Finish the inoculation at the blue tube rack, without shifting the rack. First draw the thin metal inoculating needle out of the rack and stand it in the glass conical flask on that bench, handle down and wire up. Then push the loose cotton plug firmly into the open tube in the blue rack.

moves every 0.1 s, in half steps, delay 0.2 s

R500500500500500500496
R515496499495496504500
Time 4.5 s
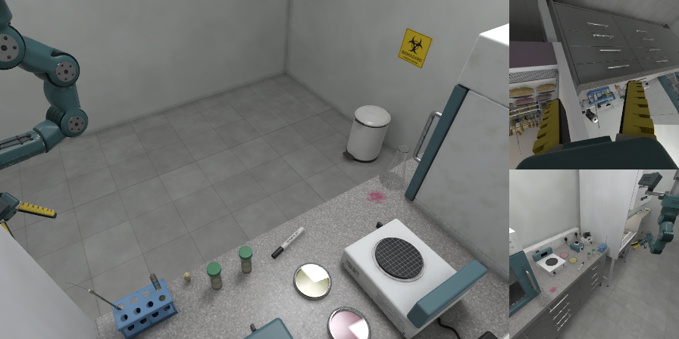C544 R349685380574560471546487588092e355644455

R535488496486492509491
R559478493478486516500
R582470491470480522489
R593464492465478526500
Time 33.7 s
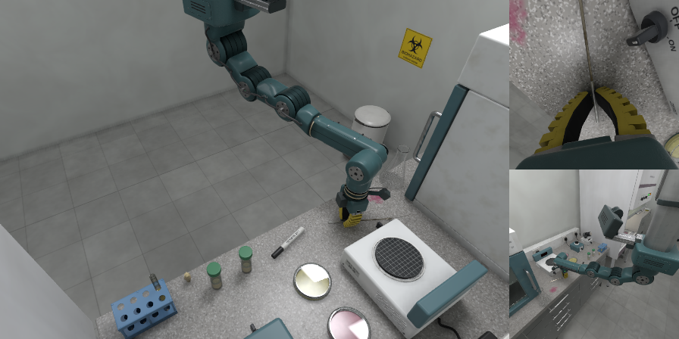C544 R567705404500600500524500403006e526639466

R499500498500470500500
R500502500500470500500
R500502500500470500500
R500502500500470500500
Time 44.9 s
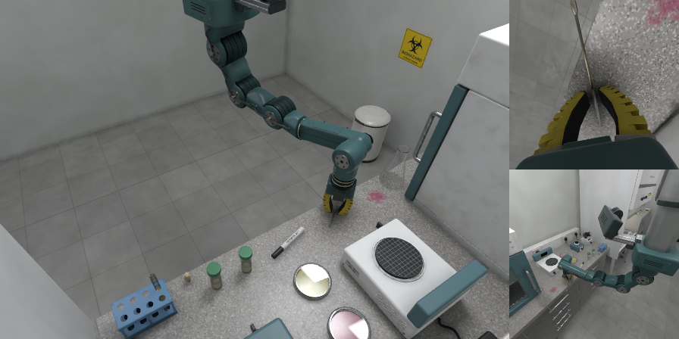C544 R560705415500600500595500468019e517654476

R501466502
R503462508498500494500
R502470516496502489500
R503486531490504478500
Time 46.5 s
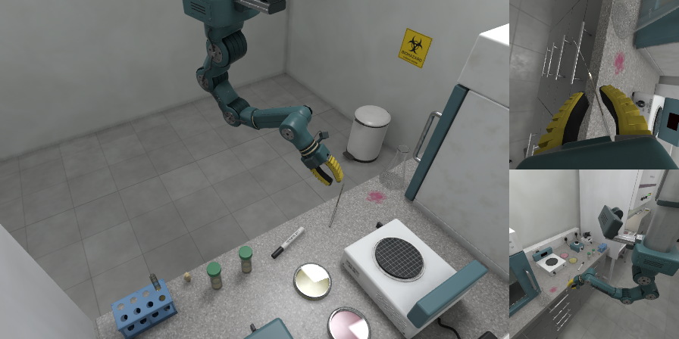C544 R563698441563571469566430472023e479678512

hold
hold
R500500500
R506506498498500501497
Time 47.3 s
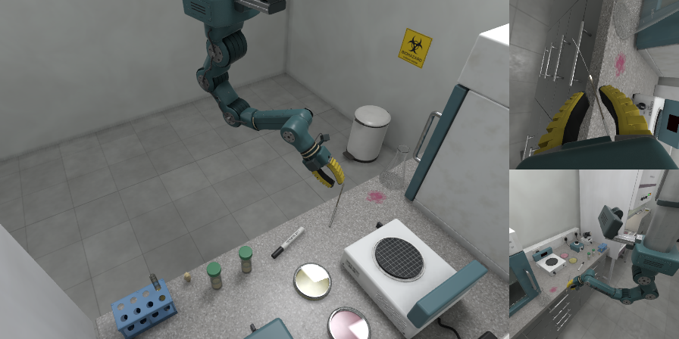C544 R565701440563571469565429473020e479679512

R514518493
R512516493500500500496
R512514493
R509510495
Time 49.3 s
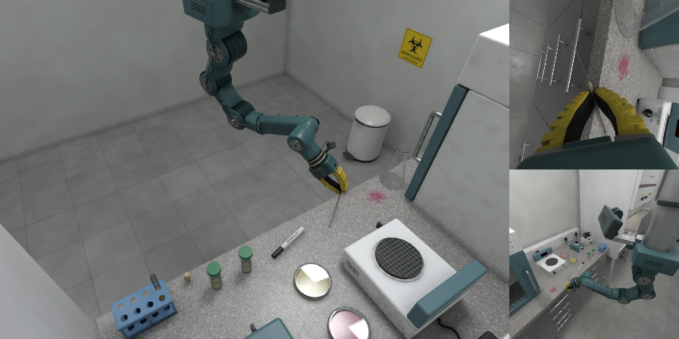C544 R570705437565570471564429470000e483679509

R498462494519500487500
R499464492519502487500
R497468492519502487500
R498472494515500488500
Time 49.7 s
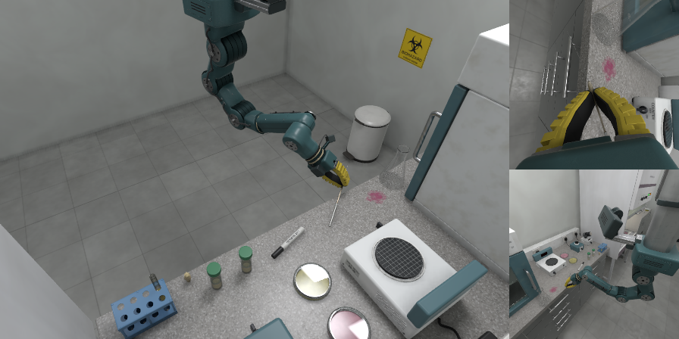C544 R570696437572567481556428459000e485678507

R499484496508500493500
R499494498503500497500
R500500500
hold
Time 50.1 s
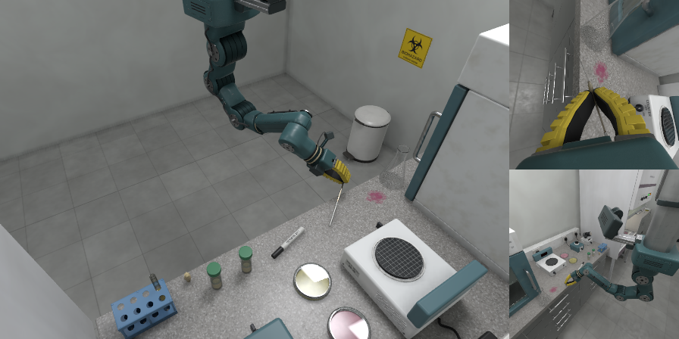C544 R570691435576563486550428452000e486676504

hold
hold
R499490498506502494500
R500478494512504487500
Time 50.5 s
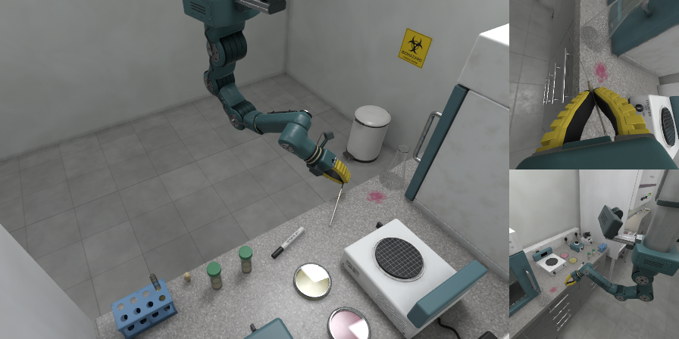C544 R570692435577563487550428452000e485676504

R498468488515506484500
R500460487519506481500
R500460487520506478500
R502462487522506477500
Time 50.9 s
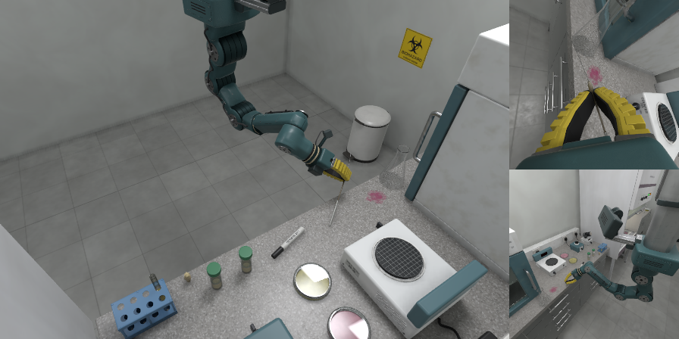C544 R569686434582556489541429443000e485676503

R502460487522508477500
R503454484520508480500
R503454486520508480500
R505454485522510479500
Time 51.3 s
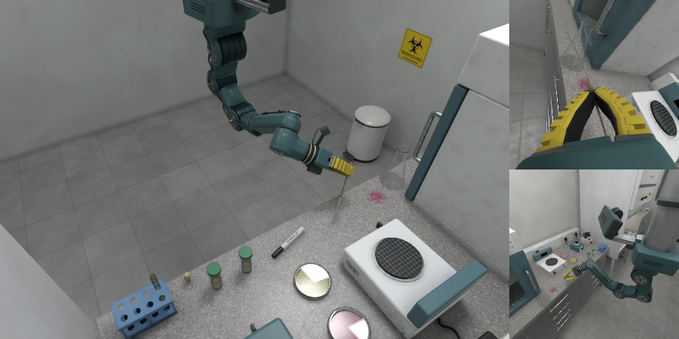C544 R570677431590543493526434430000e485675501

R506456487522510479500
R508452487521510482500
R510450486523510481500
R512448485523512481500
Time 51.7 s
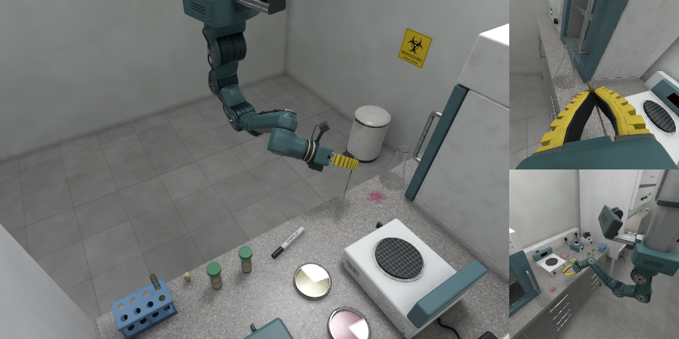C544 R571667428595530492511444418000e485674498

R514448486524512483500
R516446490524510483500
R518442491522512484500
R521442493522512486500
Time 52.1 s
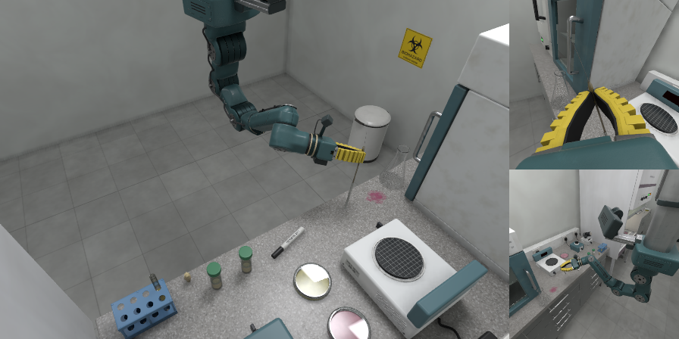C544 R574655425598518488497459409000e487672496

R528438496525510487500
R533432499525510487500
R539430503525512487500
R544434510525512487500
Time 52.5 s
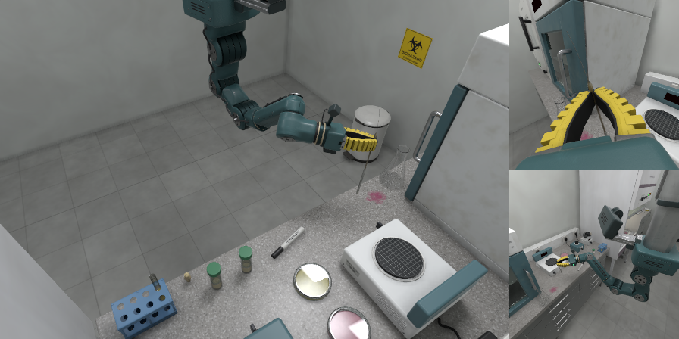C544 R579641423598510483486478404000e490669494

R550442520521510488500
R556454531518508491500
R559466540
R559476547504502499500
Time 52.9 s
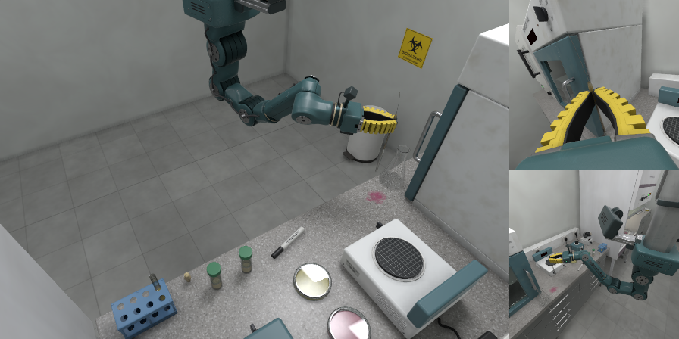C544 R590628426597505477477497403000e496664493

R559484551
R560490555
R558492554
R554492551
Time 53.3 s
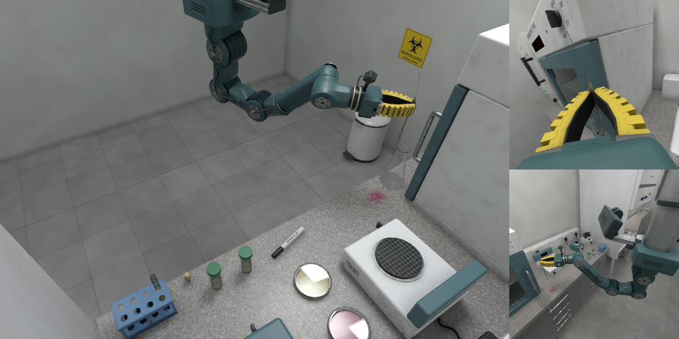C544 R602623435597504476476501403000e502661496

R544494539
R532496529
R516498515
hold
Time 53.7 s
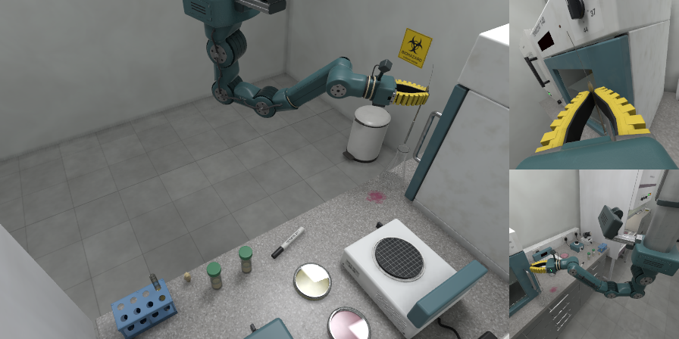C544 R614621447597505476475501403000e508659500

hold
hold
hold
R495516498497500499500
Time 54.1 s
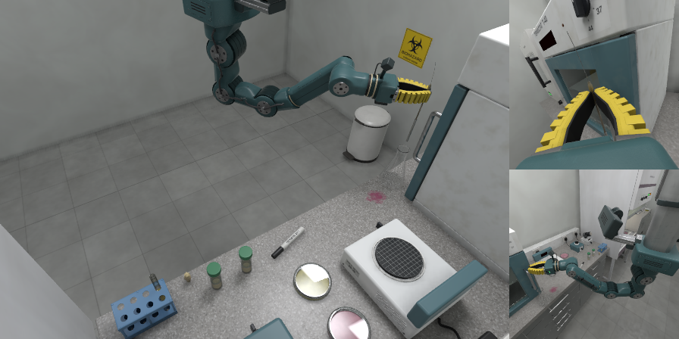C544 R616621448597504476476501403000e509659501

R493534498
R496542499
R500542500
R502548499
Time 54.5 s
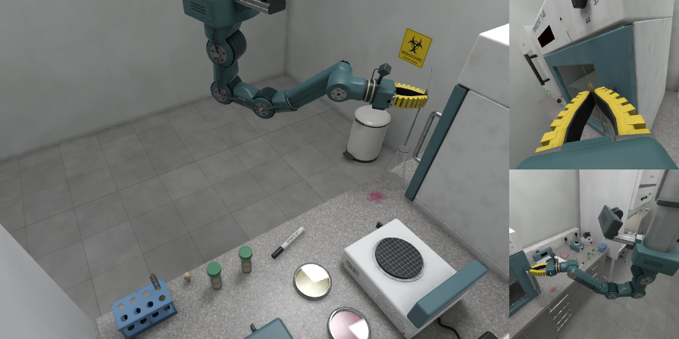C544 R615626448597504475475500403000e507661501

R502558499501500502500
R502572499
R502584499501500502500
R500588500501500504500
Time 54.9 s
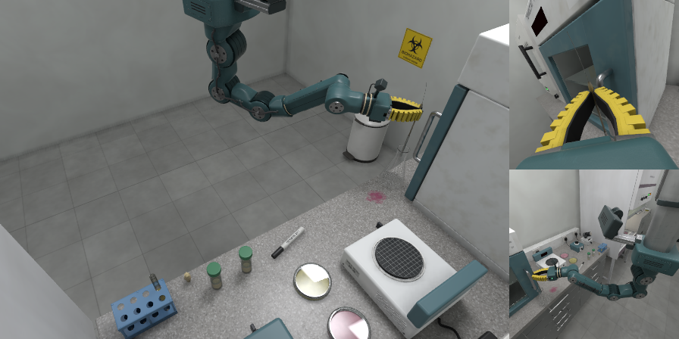C544 R615637448597504476476500403000e504665503

R500580500
R502564499501500502500
R502550499
R500536500
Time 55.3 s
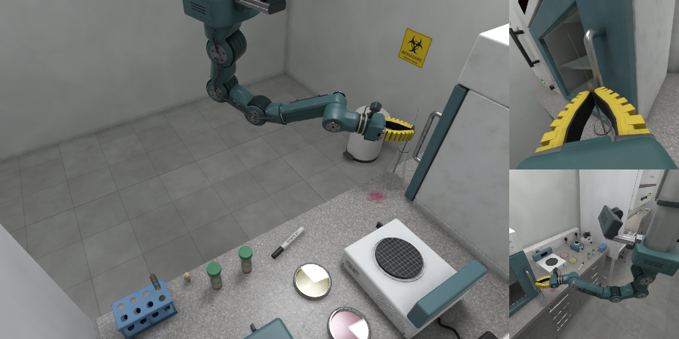C544 R615654448597506476476500403000e500671504

R500526500
R500512500
R500504500
hold
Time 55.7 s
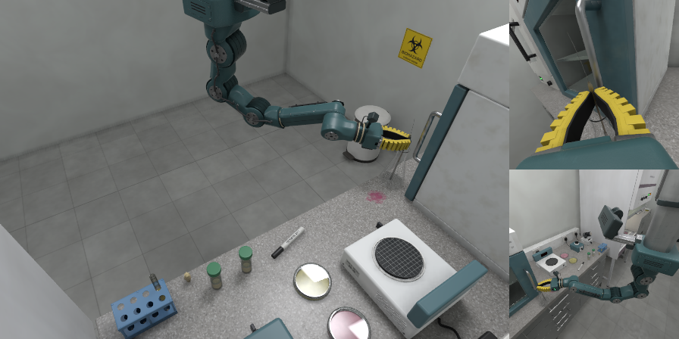C544 R615663448597507476476500403000e499673505

hold
R500500500501500502526
hold
hold
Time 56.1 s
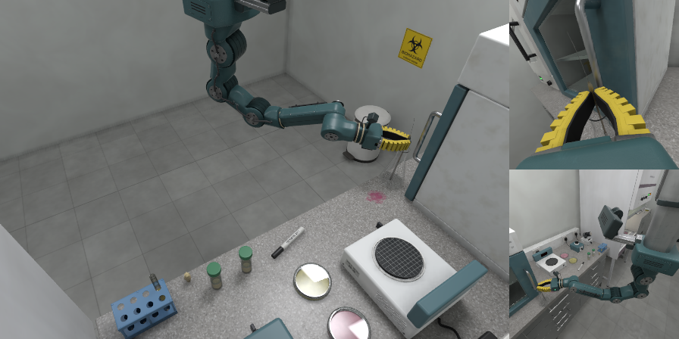C544 R615663448597507476476500403000e499674505

hold
hold
hold
hold
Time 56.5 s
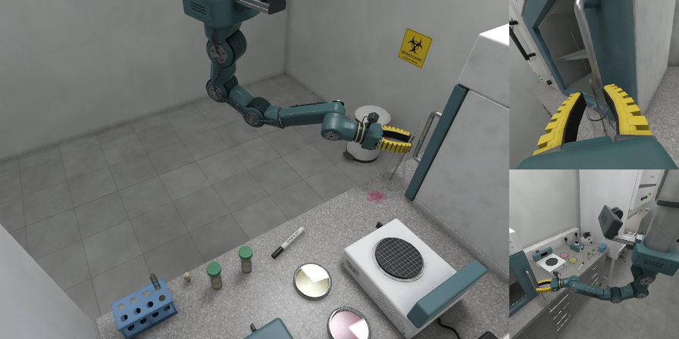C544 R615663448597507476476500403033e499673505

hold
R481496505
R457492511
R431492516
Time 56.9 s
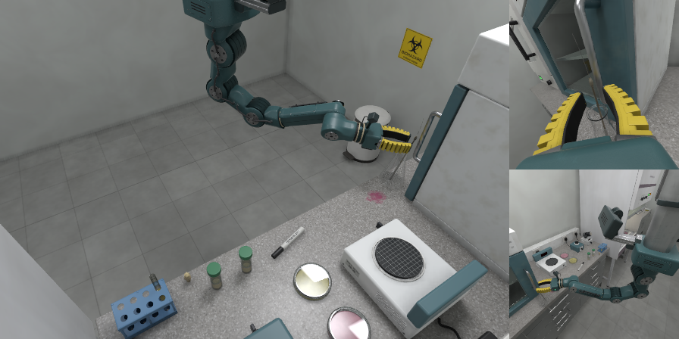C544 R615663448597507476476500403033e499673505

R416490513500502500500
R402492499503506503500
R394498483510510509500
R397506461514516514500
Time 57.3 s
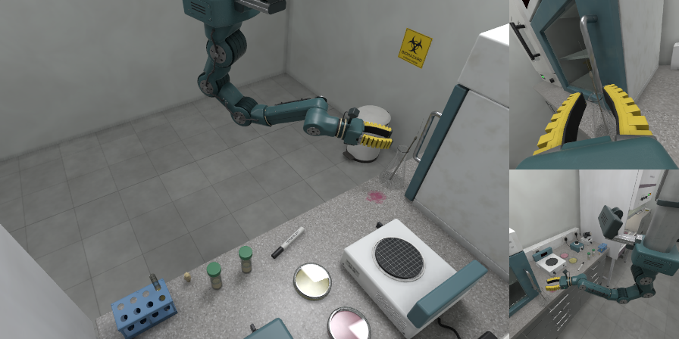C544 R599661451596508474474500403033e487676510

R403514444517522517500
R407516436519524519500
R406518434520524520500
R403518433518524521500
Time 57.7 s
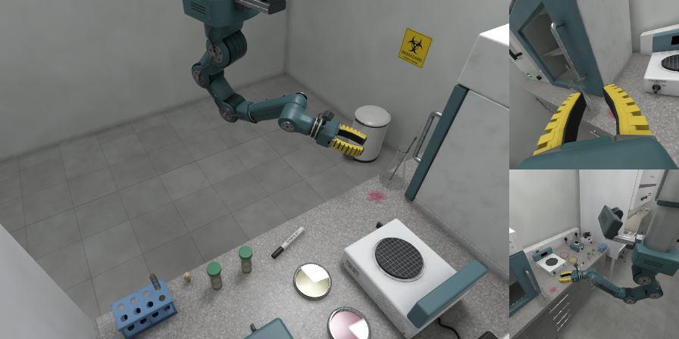C544 R576663441590522463461507408033e476675515

R403518433518524521500
R404518435520524520500
R406518434520524520500
R406518434518524521500
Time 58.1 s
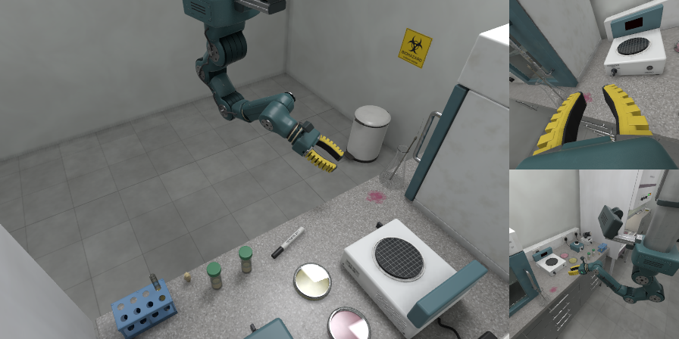C544 R555667427578541453444513418033e475673515

R404518435518524521500
R402518435521524522500
R402516435521524522500
R404516435518524521500
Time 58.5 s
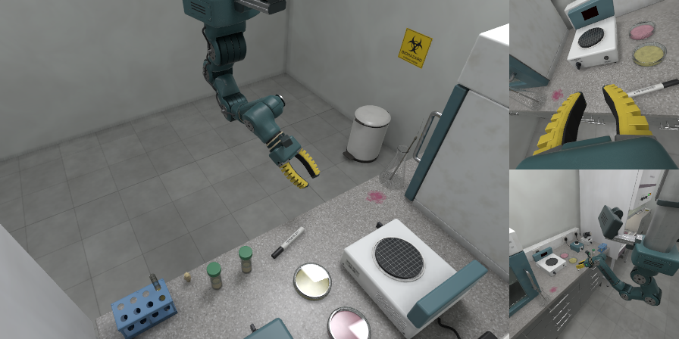C544 R537670415565556448431515429033e478671509

R404518435518524521500
R402518435520526520500
R402516435520526520500
R403516437519524523500
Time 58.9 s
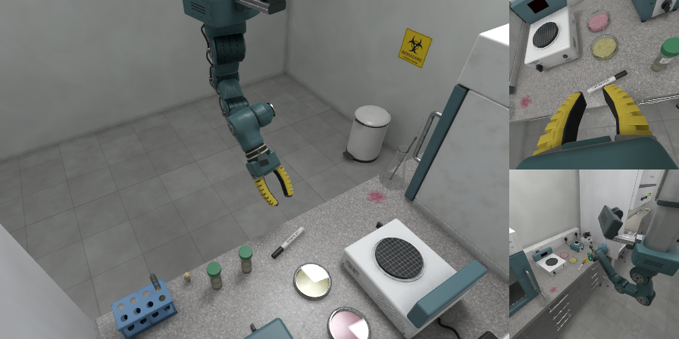C544 R513675399543574449416512447033e481667497

R405516438518522521500
R414514444516522520500
R425512452512520517500
R445508467511514513500
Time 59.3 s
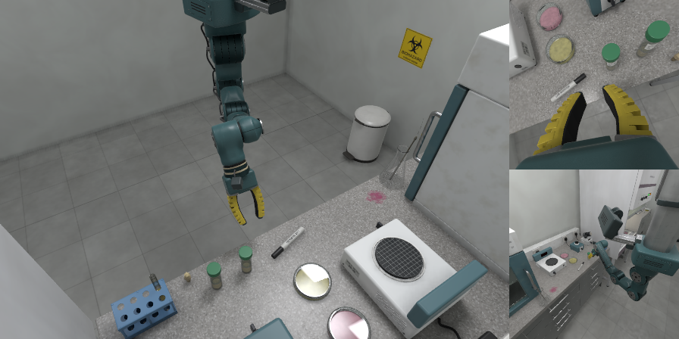C544 R492678385523586455407506463033e481660482

R464506477508510510500
R483502487
hold
hold
